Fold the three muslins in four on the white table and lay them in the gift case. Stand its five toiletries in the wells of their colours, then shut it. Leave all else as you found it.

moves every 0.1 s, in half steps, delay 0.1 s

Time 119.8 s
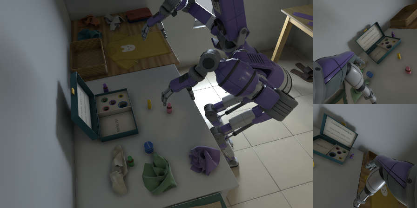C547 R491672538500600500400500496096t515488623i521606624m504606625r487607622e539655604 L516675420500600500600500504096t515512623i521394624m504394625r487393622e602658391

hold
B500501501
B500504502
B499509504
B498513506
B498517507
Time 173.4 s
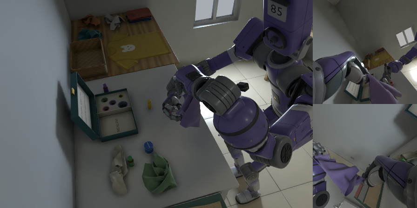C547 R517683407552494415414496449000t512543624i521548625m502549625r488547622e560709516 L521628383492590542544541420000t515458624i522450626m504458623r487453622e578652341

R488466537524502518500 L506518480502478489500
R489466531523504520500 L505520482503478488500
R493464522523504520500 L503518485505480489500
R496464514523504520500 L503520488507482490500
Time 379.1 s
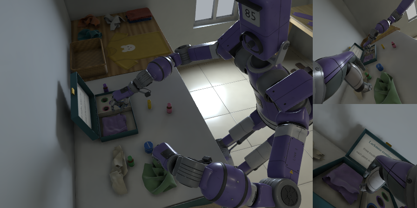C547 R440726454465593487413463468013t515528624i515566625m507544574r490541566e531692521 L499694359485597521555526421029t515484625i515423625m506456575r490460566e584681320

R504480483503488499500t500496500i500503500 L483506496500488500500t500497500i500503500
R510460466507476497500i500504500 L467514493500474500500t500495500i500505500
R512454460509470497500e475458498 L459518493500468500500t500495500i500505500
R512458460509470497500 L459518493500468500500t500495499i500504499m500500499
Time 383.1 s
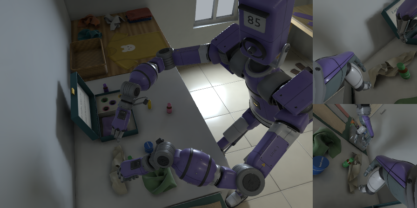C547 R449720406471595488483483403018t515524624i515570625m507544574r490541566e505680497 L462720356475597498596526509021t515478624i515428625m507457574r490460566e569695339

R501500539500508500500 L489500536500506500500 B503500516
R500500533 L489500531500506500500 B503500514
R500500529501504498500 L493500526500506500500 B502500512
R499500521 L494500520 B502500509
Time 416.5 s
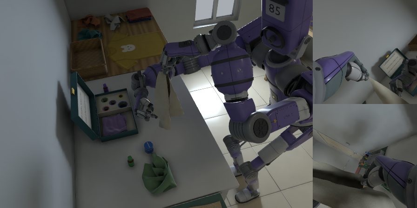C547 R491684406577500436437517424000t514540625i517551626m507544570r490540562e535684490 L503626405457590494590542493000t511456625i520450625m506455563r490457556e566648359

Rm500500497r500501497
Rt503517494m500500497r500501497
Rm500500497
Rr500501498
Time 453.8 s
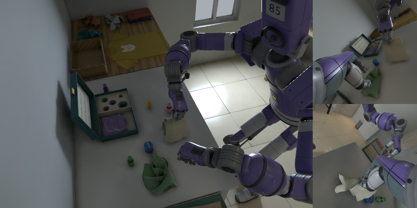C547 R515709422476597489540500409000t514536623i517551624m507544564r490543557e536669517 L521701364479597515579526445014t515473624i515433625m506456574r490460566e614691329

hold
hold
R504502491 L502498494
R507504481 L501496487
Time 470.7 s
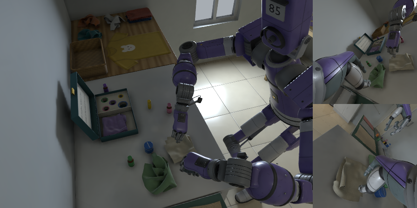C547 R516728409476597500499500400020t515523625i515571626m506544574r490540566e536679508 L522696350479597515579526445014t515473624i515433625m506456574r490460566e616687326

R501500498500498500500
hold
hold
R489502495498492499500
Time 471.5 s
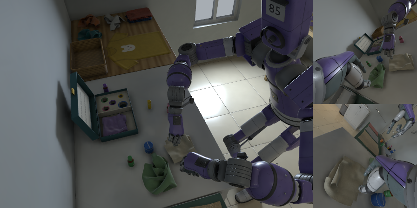C547 R510729405478598495517499401020t515523625i515571626m506544574r490540566e535678503 L522696350479597515579526445014t515473624i515433625m506456574r490460566e616687326

R475516491497474498500
R480520494499482497500
R484524495500492500500e500506478
R488526497e500506488
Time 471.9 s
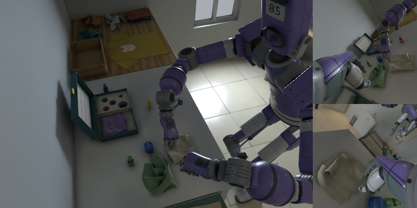C547 R505733403482598491533497406020t515523625i515571626m506544574r490540566e534680496 L522696350479597514579526445014t515473624i515433625m506456574r490460566e616687326

R492526497
R496522500
R497518501
R500514500
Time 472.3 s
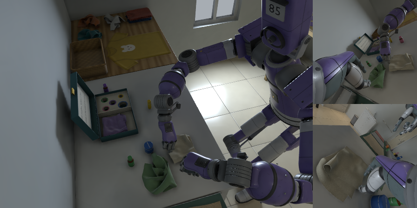C547 R503738403481598491533497406020t515523625i515571626m506544574r490540566e535682494 L522696350479597515579526445014t515473624i515433625m506456574r490460566e616687326

R501514498
R501512498
R500508500
hold
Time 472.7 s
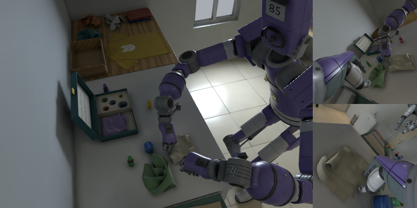C547 R503740402481598491533497406020t515523625i515571626m506544574r490540566e535684493 L522696350479597515579526445014t515473624i515433625m506456574r490460566e616687326

R499510502
Rt501500499
hold
R500508500
Rt501499500i500497499
Rt501503501i500493500
Ri500494500
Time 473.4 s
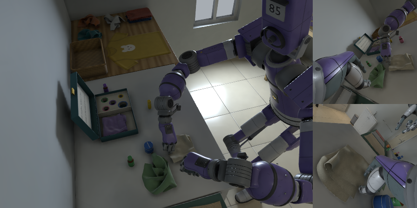C547 R503740402481598491533497406020t514522624i515570625m506544574r490540566e535684493 L522696350479597515579526445014t515473624i515433625m506456574r490460566e616687326

Ri500495500
Rt500506500i500494500
Ri500494500
Rt501507500i501494500
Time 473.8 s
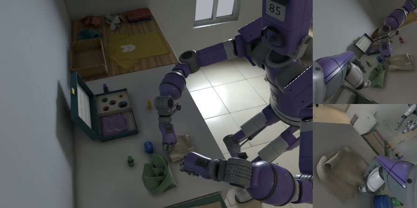C547 R503740402481598491533498406014t514524625i515562626m506544574r490540566e535684493 L522696350479597515579526445014t515473624i515433625m506456574r490460566e616687326

Rt501507500i501493500
Rt501507500i501493500
Rt502508499i501493499
Rt502508499i501492498
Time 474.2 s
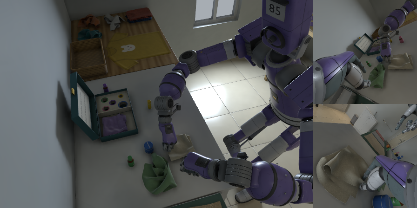C547 R503740402481598491533497406005t513530625i516555626m506544574r490540566e535684493 L522696350479597515579526445014t515473624i515433625m506456574r490460566e616687326

Rt502508499
hold
Rt501506500i500498500
Rt501507500
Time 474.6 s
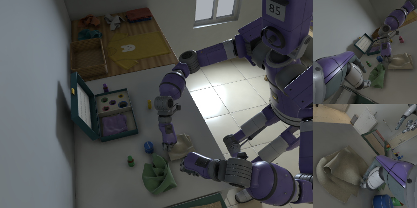C547 R503740402481598491533497406000t513534625i517550625m506544574r490540566e535684493 L522696350479597515579526445014t515473624i515433625m506456574r490460566e616687326

Rt502508499i501497499
Rt502510499
Rt502508498i500496499
Rt503513496i501492497m500500498r500500499
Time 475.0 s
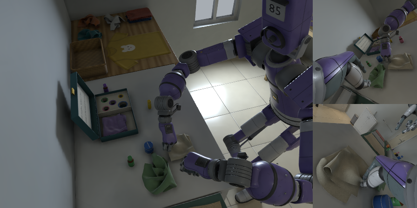C547 R503740402481598491533497406000t513536626i517549625m506544574r490540566e535684493 L522696350479597515579526445014t515473624i515433625m506456574r490460566e616687326

Rt503517495i502487495m500500497r500500497
Rt503517495m500500497
Rm500500497r500500497
Rm500500497r500500497
Rm500500497r500500497
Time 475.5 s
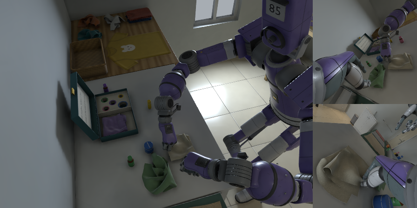C547 R503740402481598491533497406000t513537626i517549625m506544571r490540563e535684493 L522696350479597515579526445014t515473624i515433625m506456574r490460566e616687326

Rm500500497r500500497
Rm500500497r500501497
Rm500500497
Rm500500497r500501498
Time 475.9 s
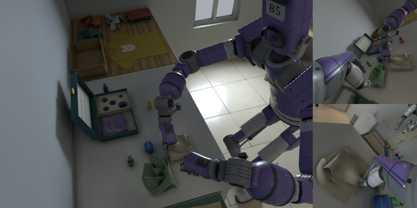C547 R503740402481598491533497406000t513537626i517549625m506544567r490541559e535684493 L522696350479597515579526445014t515473624i515433625m506456574r490460566e616687326

Rm500500497r500501498
Rm500501498
Rr500501499
hold
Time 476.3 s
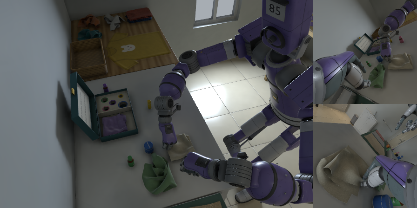C547 R503740402481598491533497406000t513537626i517549625m506545563r490543556e535684493 L522696350479597515579526445014t515473624i515433625m506456574r490460566e616687326

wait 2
R500502500t504518494i503486494
R500494500t504519494
R500486500
R500480500t504517495i503487495
R502480501t503513496i501492497
R502484504t503513496i500490496
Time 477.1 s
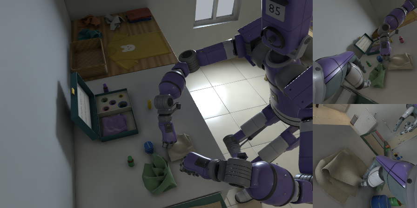C547 R503738402481598491533497406000t513538626i518548625m506545563r490543556e535683494 L522696350479597515579526445014t515473624i515433625m506456574r490460566e616687326

R501484506t503510497i498493497m500500501r500500501
R501484506m500499502
R502482504r500499502
R504484505m500500502
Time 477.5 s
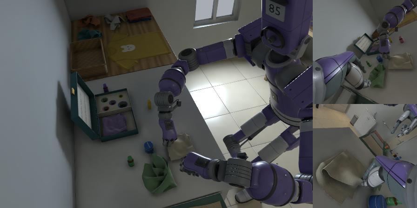C547 R504734403481598491533497406000t510538625i518548625m506545564r490543557e534681495 L522696350479597515579526445014t515473624i515433625m506456574r490460566e616687326

R502490504
Rm500500501
hold
hold
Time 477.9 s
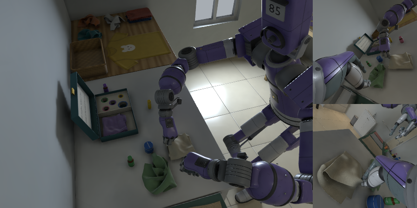C547 R504732404481598491533497406000t511538625i518548624m506544566r490542558e534680496 L522696350479597515579526445014t515473624i515433625m506456574r490460566e616687326

hold
R501500506
R502500511
R503500514
R504498512
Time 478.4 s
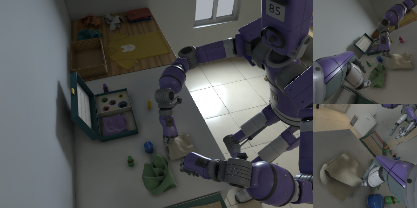C547 R504732406481598491533497406000t511538625i518548624m506544566r490542558e534680498 L522696350479597515579526445014t515473624i515433625m506456574r490460566e616687326

R504498512e500492512
R504500512
R503502509
R503502509
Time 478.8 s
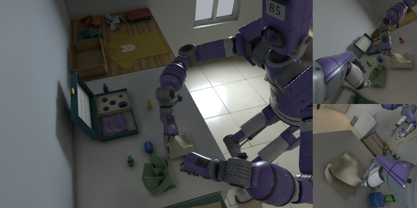C547 R505732408481598491533497406000t511538625i518548624m506544566r490542558e535679501 L522696350479597515579526445014t515473624i515433625m506456574r490460566e616687326

R502502511
R502504511
R503508509
R505510508
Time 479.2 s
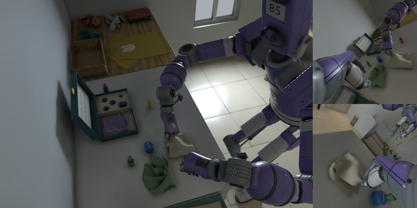C547 R506732411481598491533497406000t511538625i518548624m506544566r490542558e535680503 L522696350479597515579526445014t515473624i515433625m506456574r490460566e616687326

R505510508
R503510509
R501508506
hold
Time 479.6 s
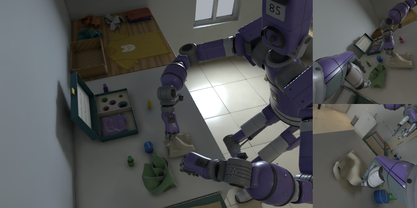C547 R507734412481598491533497406000t511538625i518548624m506544566r490542558e536681505 L522696350479597515579526445014t515473624i515433625m506456574r490460566e616687326

R501500498
hold
R500500500
R494500501
R489502502
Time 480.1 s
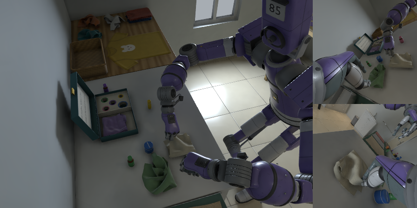C547 R507735412481598491533497406000t511538625i518548624m506544566r490542558e536681505 L522696350479597515579526445014t515473624i515433625m506456574r490460566e616687326

R487504501
R487504501
R486502503
R486502503
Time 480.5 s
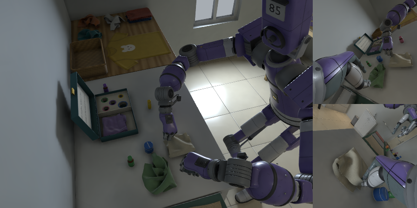C547 R504735413481598491533497406000t511538625i518548624m506544566r490542558e536681504 L522696350479597515579526445014t515473624i515433625m506456574r490460566e616687326

R493502500
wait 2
Rt505510497r500500501
Rt504504499i499501500m500500502r500499502
Rt504492499i497516502m500499505r500499505
